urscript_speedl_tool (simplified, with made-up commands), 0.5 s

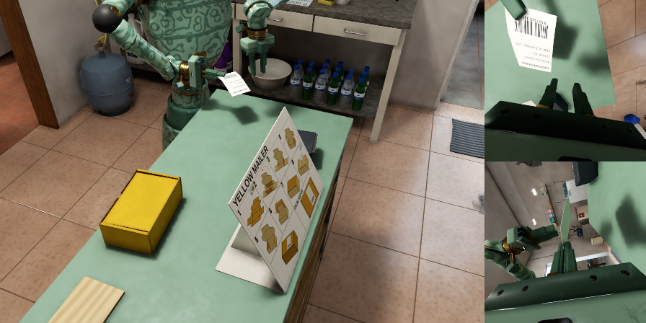R -66 786 1406, 97 0 -26, 0 100 1, 0. L 64 746 1373, 5 99 -9, 86 0 51, 30. Base. Camera 950, 1 65 76, 100 -1 0

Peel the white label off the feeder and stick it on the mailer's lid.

right: speedl(in_tool([0.000, 0.000, 0.000, 0.00, 0.00, 0.00]), a=5)
right: rq_move(254)
left: speedl(in_tool([0.000, 0.000, 0.000, 0.00, 0.00, 0.00]), a=5)
left: rq_move(186)
set_base([0.011, -0.151, 0.287])
